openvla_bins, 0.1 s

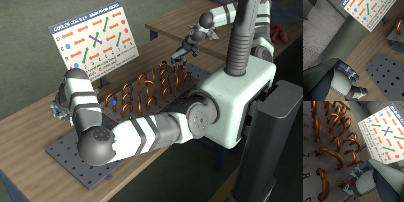R 131 -158 1484, 14 76 63, -97 -3 25, 9, tips 11 15 105, 17 35 97, 4 38 98, -8 28 56. L -300 63 1076, 0 79 62, 74 41 -53, 18, tips 13 -4 104, 16 -35 98, 4 -35 94, -8 -27 57. Base. Camera 1838, 0 -78 -63

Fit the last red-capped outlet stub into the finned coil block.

128 128 128 128 128 128 46 130 119 128 128 128 129 128 128 128 128 128 128 128 128 128 128 128 128 56 128 128 128 128 128 128 128 128 128 128 128 128 128 128 128
